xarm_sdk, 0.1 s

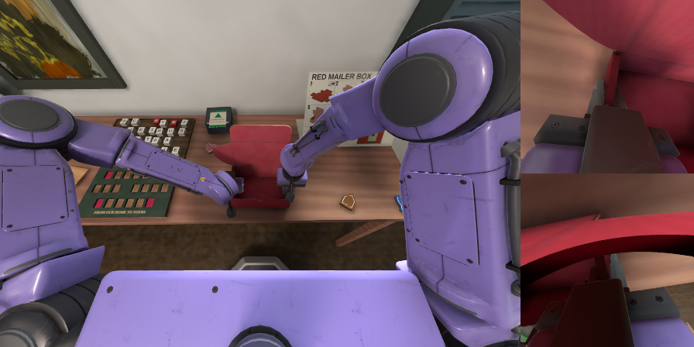R 413 -105 767, 1 -1 -100, -1 -100 1, 13. L 443 104 769, 54 -1 -84, -2 -100 -1, 14. Base. Head 0 58. Camera 114 0 1362, 53 0 -85, 0 -100 0
right.set_servo_cartesian([412.5, -105.1, 766.9, 179.6, -0.6, -0.8])
right.set_gripper_position(118)
left.set_servo_cartesian([443.1, 104.0, 768.9, -179.5, -32.7, -1.6])
left.set_gripper_position(127)
base.move(0.0, 0.0, 0.0)
head.move(0.0, 58.1)

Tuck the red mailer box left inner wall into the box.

right.set_servo_cartesian([413.5, -104.0, 763.0, 179.8, 0.1, -0.2])
right.set_gripper_position(33)
left.set_servo_cartesian([445.3, 104.1, 757.1, -179.6, -32.8, -1.6])
left.set_gripper_position(99)
head.move(-0.2, 58.0)
